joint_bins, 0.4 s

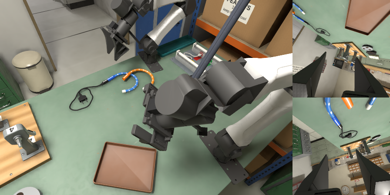R joints 7 -52 145 37 85 5, 277 -256 130, 76 18 -63, -13 98 12, 73. L joints 7 -23 112 50 61 -16, 328 195 213, 52 -56 -65, 62 77 -17, 75. Camera 454 415 629, -31 -58 -76, -90 43 4

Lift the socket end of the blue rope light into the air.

135 146 138 116 128 104 129 189 177 68 135 131 103 129
